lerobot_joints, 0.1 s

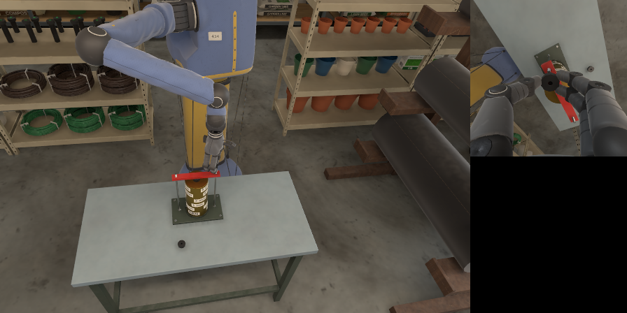R joints 107 43 -117 113 -71 5 -160, 699 -243 332, 0 0 -100, 75 -66 0, 24, tips 0 -24 176, 15 23 177, -15 23 177. Torso joints 932. Base. Camera 1536 -563 1345, -61 31 -73, 37 92 8
{"j1.pos": 106.9, "j2.pos": 42.5, "j3.pos": -117.0, "j4.pos": 113.3, "j5.pos": -71.3, "j6.pos": 5.2, "j7.pos": -159.8, "grip.pos": 16, "thumb_x.pos": 0.0, "thumb_y.pos": -23.7, "thumb_z.pos": 175.6, "index_x.pos": 15.2, "index_y.pos": 23.0, "index_z.pos": 177.1, "middle_x.pos": -15.2, "middle_y.pos": 22.8, "middle_z.pos": 177.4, "t1.pos": 931.7, "forward.pos": 0.0, "left.pos": 0.0, "turn_left.pos": 0.0}

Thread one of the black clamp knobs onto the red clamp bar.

{"j1.pos": 106.5, "j2.pos": 41.8, "j3.pos": -116.9, "j4.pos": 112.8, "j5.pos": -71.1, "j6.pos": 5.0, "j7.pos": -159.6, "grip.pos": 6, "thumb_x.pos": 0.0, "thumb_y.pos": -0.1, "thumb_z.pos": 165.8, "index_x.pos": 15.2, "index_y.pos": 4.1, "index_z.pos": 170.4, "middle_x.pos": -15.2, "middle_y.pos": 3.9, "middle_z.pos": 170.7, "t1.pos": 931.7, "forward.pos": 0.0, "left.pos": 0.0, "turn_left.pos": 0.0}
